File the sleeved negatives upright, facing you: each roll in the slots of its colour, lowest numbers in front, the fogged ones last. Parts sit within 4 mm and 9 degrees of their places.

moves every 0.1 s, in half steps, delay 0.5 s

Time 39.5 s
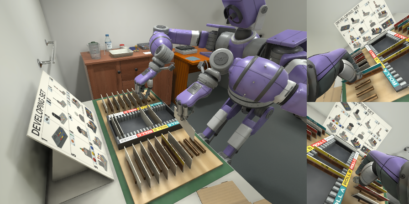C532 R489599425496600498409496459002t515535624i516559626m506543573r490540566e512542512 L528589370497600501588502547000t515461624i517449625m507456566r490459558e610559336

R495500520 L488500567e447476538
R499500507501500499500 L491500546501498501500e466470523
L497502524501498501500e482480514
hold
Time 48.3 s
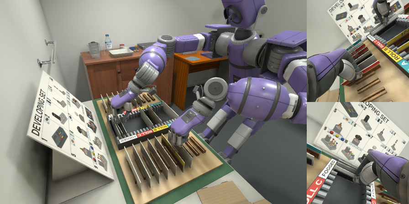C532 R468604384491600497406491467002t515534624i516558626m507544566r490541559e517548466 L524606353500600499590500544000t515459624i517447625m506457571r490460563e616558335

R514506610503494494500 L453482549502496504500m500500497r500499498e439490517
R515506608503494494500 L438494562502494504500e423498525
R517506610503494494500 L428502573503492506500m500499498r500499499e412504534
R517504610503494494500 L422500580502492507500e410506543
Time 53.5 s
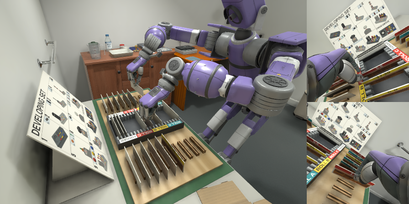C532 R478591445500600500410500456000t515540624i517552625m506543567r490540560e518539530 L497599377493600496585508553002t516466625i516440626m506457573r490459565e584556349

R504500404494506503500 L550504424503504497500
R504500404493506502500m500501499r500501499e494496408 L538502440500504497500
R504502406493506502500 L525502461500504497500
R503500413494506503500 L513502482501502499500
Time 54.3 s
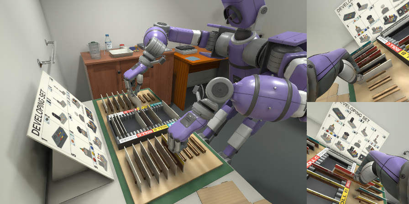C532 R479589409497600493407495463000t515540624i517552625m506545563r490542556e511537498 L522601341499600500589501545003t516466625i516440626m506456575r490459566e618555334

R500500494
hold
hold
R500512500499498501500 L500504500
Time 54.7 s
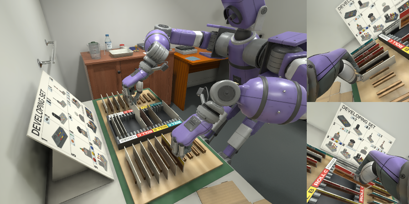C532 R480589393496599490406493466000t515540624i517552625m506545563r490543556e513538482 L523601338500600500590500544003t516466625i516440626m506456575r490459566e620554334

R501524501499496501500 L500506500
R500532503 L500508500
R499532501499498501500e499510501 L500508500
R499530501 L500510500
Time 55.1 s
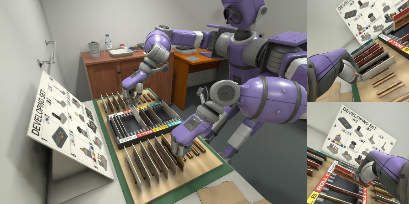C532 R480589390495599489406492467000t515540624i517552625m506545563r490543556e513538480 L523601338500600500590500544003t516466625i516440626m506456575r490459566e620554334

R500528500 L500512500
R499524504 L500516500
R497518506 L500514500
R496516504 L500514500
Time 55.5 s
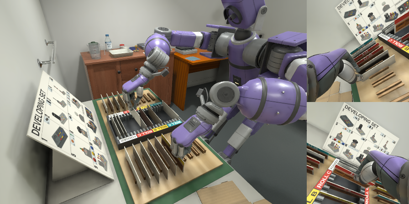C532 R480594391495599488407491465000t515540624i517552625m506545563r490543556e513541480 L523602338500600500590500544003t516466625i516440626m506456575r490459566e620555334

R500518500503500500500 L500512500
R503518494507500504500 L500510500
R504518493510500507500 L500508500
R504516493509500505500 L500506500
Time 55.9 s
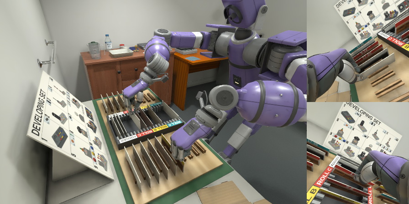C532 R480599391494599488407490465000t515540624i517552625m506545563r490543556e512543481 L523605338500600500590500544003t516466625i516440626m506456575r490459566e620555334

R503514494507500504500 L500504500
R501508496
hold
hold
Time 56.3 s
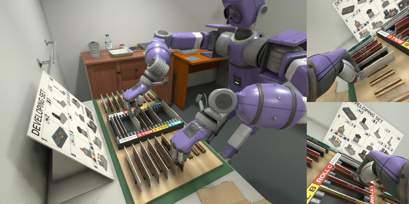C532 R480603391493599491407490465000t515540624i517552625m506545563r490543556e513545479 L523607338500600500590500544003t516466625i516440626m506456575r490459566e620556334

hold
R500502500t501506498i501494498 Lt499494500i500506500
R500504500t501500500i500499500
Rt500499500i500501500 Lt500494500i501507500
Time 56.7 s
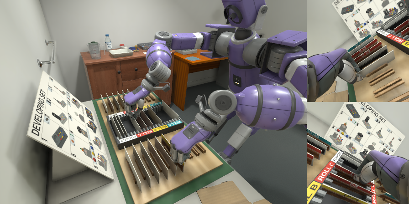C532 R480605390490599495407489464000t515540624i517552625m506545563r490543556e514546476 L523608339500600500590500544003t516466625i516440626m506456575r490459566e620557334

Rt500498500i500501500
Rt500498500i500502500 Lt501494498i501508498m500500499r500500499
Rt500498500i499503500 Lt501490496i502511496m500500497r500500497
R500494500t500497500i499504500 Lt501488495i502513495
R501486501i499505500m500500502r500498504 Lm500500497r500500497
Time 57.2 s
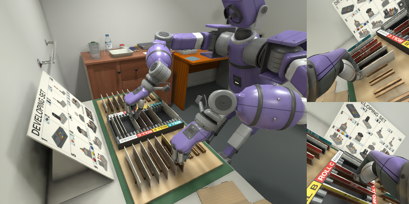C532 R480606390490599495407489464000t515539624i516553626m506545563r490543556e514546476 L523608339500600500590500544000t515461625i516445626m506456575r490459566e620557334

R503472503501494501500m500498507r500497506 L500494500m500500497r500500497
R507462504503486503500m500497507r500498508e498470514 L500484500m500500497
R513458506503480503500i500501500m500499506 L500464500m500500497r500500497
R517460510503474503500t500499500m500501504r500500504 L500446500
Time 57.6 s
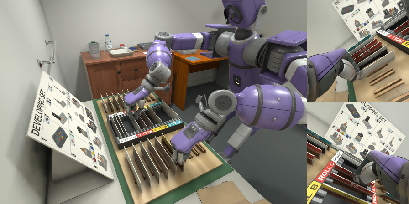C532 R480606390490599495407489464000t515537624i516555626m506545563r490543556e514546476 L523608338500600500590500544000t515460624i517448626m506456573r490459564e620557334

R520466513504470504500m500501504 L500434500m500500497r500499497
R522476515504468504500m500500502 L499430501
R525476514504468504500m500500502 L493432510500506500500m500500497r500499498
R525478517504468504500 L488440522499514501500e492474500
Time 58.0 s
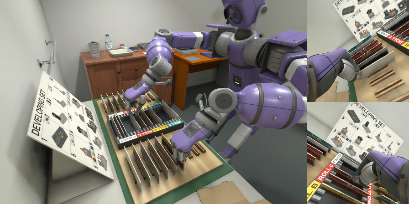C532 R481599390489599496410488458001t515535624i516559626m506543569r490540563e513543477 L523606338500600500590500544000t515459624i517448626m506456569r490459561e620556334

R525476517504466504500 L482454532496524502500m500499498r500499498
R524476519504466504500 L478470539494530503500
R525476517504468504500e502480537 L474482547495534506500
R526478519504468504500e503480532 L473490551495536506500
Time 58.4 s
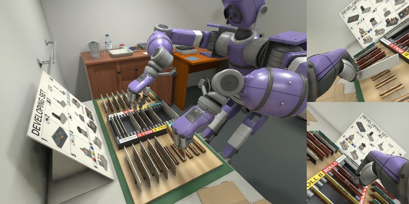C532 R486592394487599496423487437003t515534624i516559626m506544573r490540566e512538486 L523590339500600500590500543000t515459624i517448626m506456565r490458557e619551334

R526476519504468504500e503484530 L473494551495536506500
R525478520504466504500e503488532 L471496552495538506500
R523472516504466504500 L471490552495538506500
R523482516504468504500 L473496551496536504500
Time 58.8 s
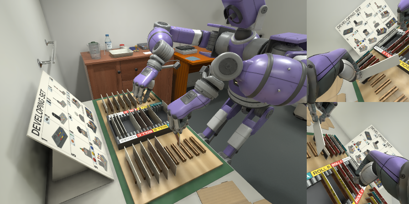C532 R491588397485599496439487422003t515534624i516559626m506544574r490540566e512536493 L519583346497600497596503527000t515459624i517448626m506455564r490457556e616549334

R522480515504468504500 L471494550496536504500
R522480515504468504500 L471494550495538506500
R520480513504466504500 L471492552495538506500
R520482510504466504500 L473494551495538506500
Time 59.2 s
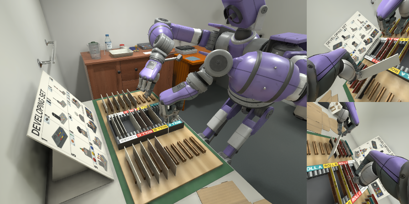C532 R496583401482598495460488409003t515534624i516559626m506544574r490540566e512532500 L513581357492600494600508500000t515459624i517448626m506455563r490457555e612549335

R519486509504468504500 L473494548495536506500
R519486506506468505500 L471494550495536506500e464496516
R516488503506468505500e500500500 L471494550495536506500
R514490502504466504500e500500500 L473492551495536506500
